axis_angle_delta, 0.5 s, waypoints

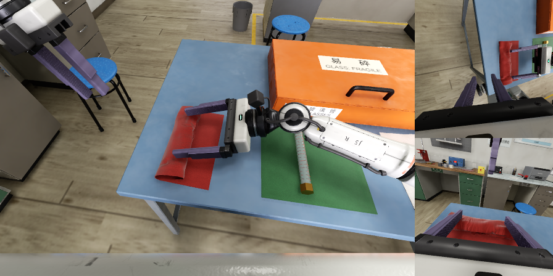R 446 58 58, 13 93 -35, 99 -14 0, 127. L 483 258 162, -5 -34 -94, -14 -93 34, 44. Base. Head 0 55. Camera 142 0 458, 57 0 -82, 0 -100 0

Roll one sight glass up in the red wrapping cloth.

right position: -1.6 -6.3 -2.3; rotation: -0.99 0.14 0.01 8.9
left position: 0.0 0.0 0.0; rotation: 0.96 -0.27 -0.05 0.1
base: 0.0 0.0 0.0
